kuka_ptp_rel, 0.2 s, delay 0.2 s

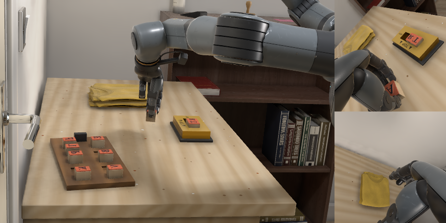R joints 63 81 -16 110 83 -101 40, 542 -314 399, 0 0 -100, 100 0 0, 96, tips 17 -13 122, 29 106 123, 6 107 125, -18 107 121. L joints 86 58 -81 102 110 -52 -25, 575 43 102, 0 8 -100, -18 98 7, 27, tips 17 -24 124, 25 -67 125, 6 -68 125, -13 -42 57. Torso joints 557. Camera 210 1409 500, 22 -94 -27, -97 -25 7

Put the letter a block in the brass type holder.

R: PTP_REL {A1 0.43, A2 -0.12, A3 -0.14, A4 -0.24, A5 0.01, A6 -0.24, A7 -0.06}
L: PTP_REL {A1 1.00, A2 -10.24, A3 2.66, A4 -8.38, A5 2.76, A6 -9.54, A7 -14.06}
L: GRIP(12.2)
SET_torso({t1 -1.8})
